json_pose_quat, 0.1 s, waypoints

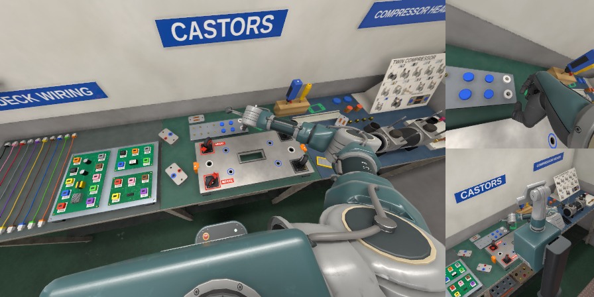R 602 -224 81, 5 7 -100, 87 -50 1, 10, tips 17 29 106, 18 64 108, 6 43 74, -10 40 66, -21 39 59. Base. Head -10 60. Camera 120 -16 718, 49 -8 -87, -17 -98 0
{"arm": {"position": [0.602, -0.224, 0.081], "rotation": [0.017, -0.864, -0.501, -0.039], "gripper": 0.010, "thumb": [0.017, 0.029, 0.106], "index": [0.018, 0.064, 0.108], "middle": [0.006, 0.043, 0.074], "ring": [-0.010, 0.040, 0.066], "little": [-0.021, 0.039, 0.059]}, "base": [0.000, 0.000, 0.000], "head": [-0.175, 1.046]}

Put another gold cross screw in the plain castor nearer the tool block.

{"arm": {"position": [0.611, -0.216, 0.077], "rotation": [0.018, -0.861, -0.506, -0.041], "index": [0.018, 0.063, 0.108], "middle": [0.006, 0.043, 0.073], "ring": [-0.010, 0.040, 0.065]}, "head": [-0.173, 1.045]}
